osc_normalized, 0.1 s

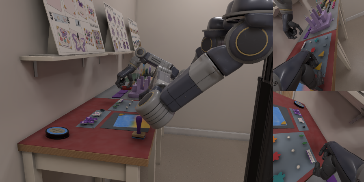R 551 -366 898, 0 1 -100, 82 58 0, 12, tips 17 28 107, 17 67 108, 6 43 74, -10 40 66, -21 39 59. L 374 -203 827, 3 -2 -100, -62 79 -3, 12, tips 17 -28 106, 18 -66 108, 6 -43 74, -10 -40 66, -21 -39 60. Base. Camera 255 761 1144, 19 -96 -22, -98 -20 1

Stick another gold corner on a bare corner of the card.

[0.000, 0.000, 0.000, 0.000, 0.000, 0.000, 0.73, 0.000, 0.000, 0.000, 0.000, 0.000, 0.000, 0.000, 0.000, 0.000, 0.000, 0.000, 0.000, 0.000, 0.000, 0.000, 0.003, 0.001, 0.000, 0.000, 0.000, 0.000, 0.79, 0.000, -0.013, 0.002, 0.001, 0.019, -0.001, 0.000, 0.000, 0.000, 0.000, 0.000, 0.000, 0.000, 0.000, 0.000, 0.000, 0.000, 0.000]
